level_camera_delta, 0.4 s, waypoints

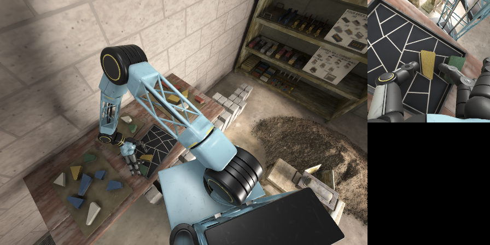R -267 968 333, 53 83 -17, -12 -12 -99, 48, tips 0 -37 176, 30 125 157, 0 35 178, -30 121 160. Base. Camera 1024, 0 85 52, 100 0 0

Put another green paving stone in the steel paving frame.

R450448539504527513517t500492500i500500500m500508500r500504496 B500500500
